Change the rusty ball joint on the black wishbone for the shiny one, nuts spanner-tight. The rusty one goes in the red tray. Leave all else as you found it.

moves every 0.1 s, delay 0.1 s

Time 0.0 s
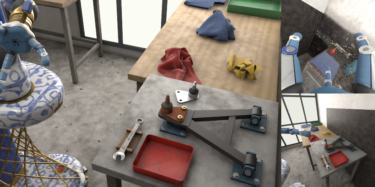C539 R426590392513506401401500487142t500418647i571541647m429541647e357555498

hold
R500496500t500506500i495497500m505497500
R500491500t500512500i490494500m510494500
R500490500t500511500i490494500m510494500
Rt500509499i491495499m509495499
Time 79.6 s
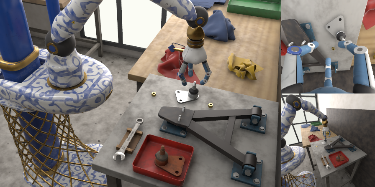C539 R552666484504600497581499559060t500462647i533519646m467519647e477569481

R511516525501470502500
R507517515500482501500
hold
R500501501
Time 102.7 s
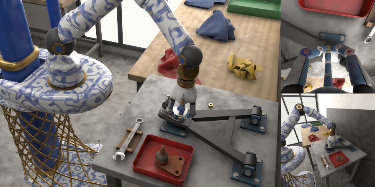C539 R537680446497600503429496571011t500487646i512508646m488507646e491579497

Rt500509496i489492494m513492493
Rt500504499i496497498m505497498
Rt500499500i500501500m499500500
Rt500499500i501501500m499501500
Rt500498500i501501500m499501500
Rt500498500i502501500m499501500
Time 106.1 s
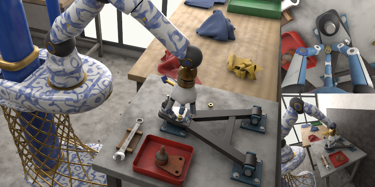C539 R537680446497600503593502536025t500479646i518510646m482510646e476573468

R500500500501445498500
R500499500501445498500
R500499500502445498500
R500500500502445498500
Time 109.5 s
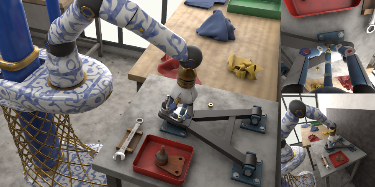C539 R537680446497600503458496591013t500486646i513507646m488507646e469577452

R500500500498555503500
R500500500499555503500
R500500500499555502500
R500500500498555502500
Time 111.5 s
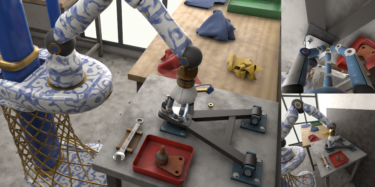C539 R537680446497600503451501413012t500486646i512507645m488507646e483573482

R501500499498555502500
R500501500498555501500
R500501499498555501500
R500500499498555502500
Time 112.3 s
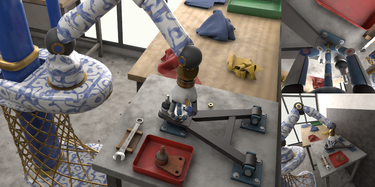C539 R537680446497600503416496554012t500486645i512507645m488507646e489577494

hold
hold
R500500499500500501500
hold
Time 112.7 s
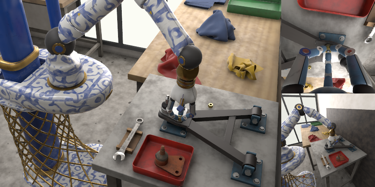C539 R537680446497600503429496570012t500486645i512507646m488508646e491580497

hold
Rt500508496i489492494m512493494
Rt500503499i496497498m505497498
Rt500499500i501500500m499500500
Rt500499500i501500500m499501500
Rt500498500i501501500m499501500
Rt500498500i502501500m499501500
Rt500498499m499501499
Rt500499500
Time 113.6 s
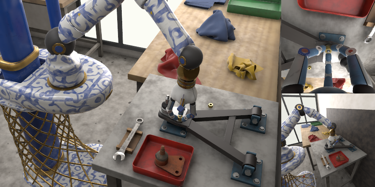C539 R537680446497600503429495570019t500483645i515509646m485510646e491580497

Rt500499500
hold
R500500500500497500500t500498501i501500500m498500501
R500500500501480499500t500498501i501501500
R500500500501459498500t500498501
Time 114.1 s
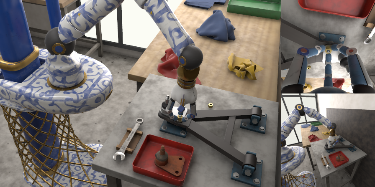C539 R537680446497600503426495567021t500482646i516509646m484510646e491580497

R499500500502447498500t500498500i501501500m499500500
R500500500502445498500
R500499500502445498500t500499500
R500499500501445498500
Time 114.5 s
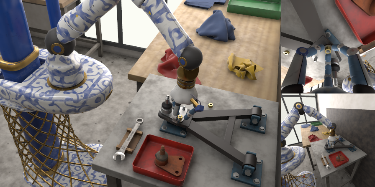C539 R537681446497600503400497497024t500480646i517510646m483510646e488577492

R500499500502445498500
R500500500502445498500
R500500500502445498500
R500499501502445498500
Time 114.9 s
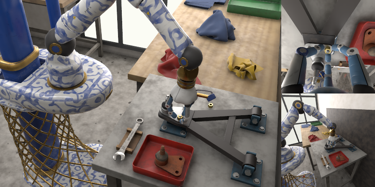C539 R537680446497600503434500425024t500480646i517510646m483510646e485575486

R500499500502445498500
R500500499502445498500
R500500500502445498500
R500500500502445498500
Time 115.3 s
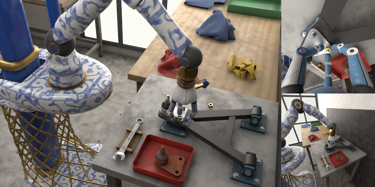C539 R537680446497600503509504401024t500480646i517510646m483510646e482573480

R500500500502445498500
R500500500502445498500
R500499500502445498500
R499499500501445498500
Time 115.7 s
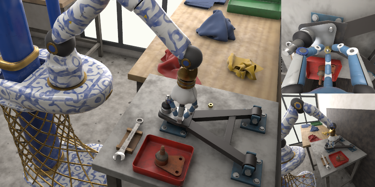C539 R537680446497600503579504439024t500480646i517510646m483510646e479572475

R500500500501445498500
R500500500502445498500
R500500500502445498500
R500500500502445498500
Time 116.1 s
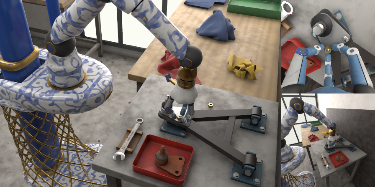C539 R537680446497600503599502516024t500480646i517510646m483510646e476572469

R500500501502445498500
R500500500502445498500
R500499500501445498500
R500499500501445498500
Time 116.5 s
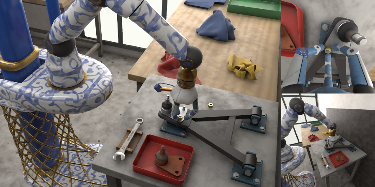C539 R537680446497600503556499583024t500480646i517510646m483510646e474573463

R500500500502445498500
R500500500502445498500
R499500500502446497500
R499500500501446497500
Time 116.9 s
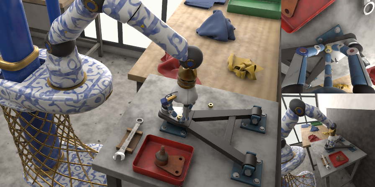C539 R537680446497600503478496597024t500480646i517510646m483510646e471575457

R500500500501445498500
R500499500501445498500
R500499500502445498500
R500500500502447498500e492512479
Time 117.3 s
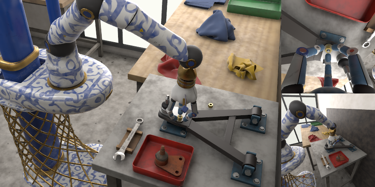C539 R537680446497600503414496551024t500480646i517510646m483510646e469578451

R500500500501465498500
hold
R500500500500498500500
R500500500
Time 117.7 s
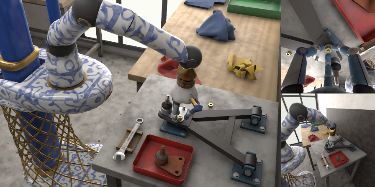C539 R537680446497600503401497512024t500480646i517510646m483510646e466581445

Rt500501500i499499500m501499500
Rt500504500i496498500m504498500
hold
Rt500504500i496498500m504498500
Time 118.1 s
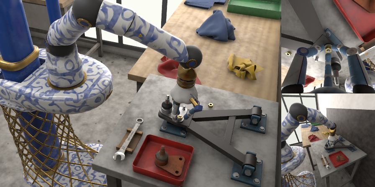C539 R537680446497600503401497512020t500482646i516509646m485509646e467581445

Rt500504500i500499500m504498500
Rt500504500i501500500m499500500
Rt500503498i494496497m506497497
Rt500507495i487492493m511493493
R500500500500502500500t500510494i484491491m515492491
R500499500500520501500m514493492
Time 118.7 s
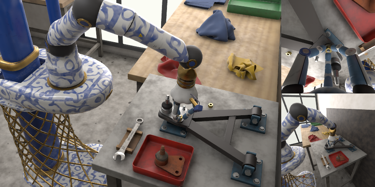C539 R537680446497600503401497512015t500485646i514508646m487507646e467581445

R500499500499541502500
R500499500498551502500t500510495i486492492m515492491
R500499500498553502500i485494492m514490491
R500499500499554502500i484495492m513489492
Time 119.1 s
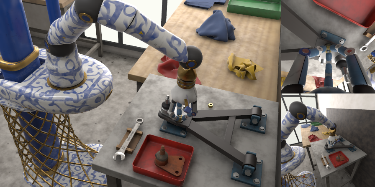C539 R537681446497600503418496557012t500486645i513506645m489509645e468579449

R500499500499554502500
R500499500498554502500
R500499500498554502500i484496492m512488492
R500499500499553502500
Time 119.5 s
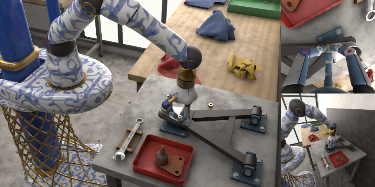C539 R537681446497600503484496599012t500486645i513506646m489509646e470575456

R500499500499553503500
R501500500498554503500
R501500500498554502500e505498511
R500500500498554502500
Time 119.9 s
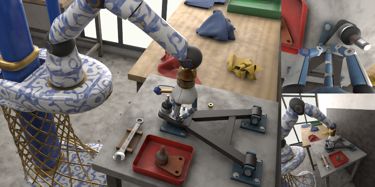C539 R537681446497600503559499580012t500486645i513507646m489508645e473574462

R500500500499553502500
R500500500499553502500
R500500500499554502500
R500500500498554502500
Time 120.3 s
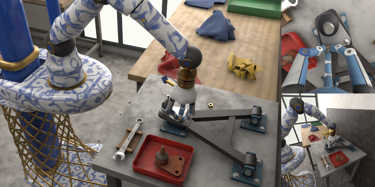C539 R537681446497600503599502514012t500485645i512507645m489507645e475573467

R500500500498554502500
R500500500499554502500t500511495m511489492
R500500500499553502500
R500500500498553502500
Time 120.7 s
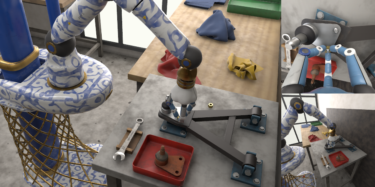C539 R537681446497600503579504438012t500485646i512507645m488507646e478572472

R500500500498554502500
R500500500499554502500t500512494i487495493m513489491
R500500500499554502500
R500500500498554502500
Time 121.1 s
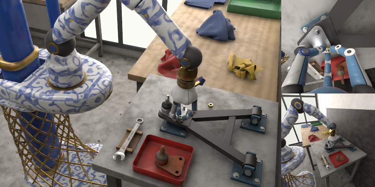C539 R537681446497600503511504401012t500485646i511507645m487506646e481573478

R500500500498553502500
R500500500498553502500
R500500500498554502500
R500500500498554502500i488494494
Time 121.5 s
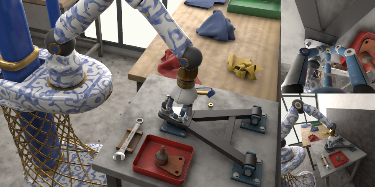C539 R537681446497600503437501422012t500485646i511507645m487506646e484574484

R500500500498551502500
R501499500499534501500
hold
Ri485497493m511486491
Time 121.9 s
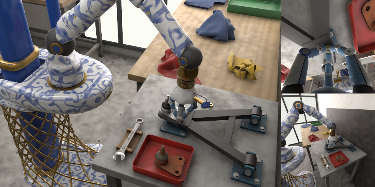C539 R537680446497600503402498479012t500486645i512505645m489508646e486575489

R500500500500500500500
Rt500509495i488497494m510490493
Rt500503499i495499498m503495498
Rt500499500i501500500m499500500
Rt500499500i501501500m499500500
Rt500498500i501501500m498501500
Rt500498500i502502500m498501500
Rt500498500
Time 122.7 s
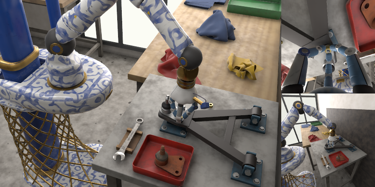C539 R537680446497600504402498481017t500483646i515506646m487510646e486575489

hold
R500498500t500498500i502502500m498500500
R503488502500497500500m497500500
R506476505500491500500t500498501i501502501
R508479509500477499500i501502501
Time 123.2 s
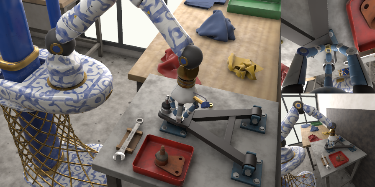C539 R537679446497600503402498480021t500481646i517508646m485511646e486575489

R512490511501462499500
R515497513501455499500
R516500514501454498500
R516501515501454498500
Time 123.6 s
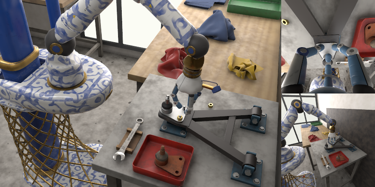C539 R542673451497600503423499437024t500480647i517510647m483511646e484573489

R517501515501453498500m499499500
R516501515501453498500
R516501516501454498500
R516501516501454498500
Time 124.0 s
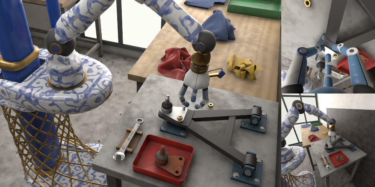C539 R549673457498600502481501402024t500480647i517510647m482510646e485575487

R517501516501454499500
R517500515501453499500
R516501515501454498500
R516501515501454498500
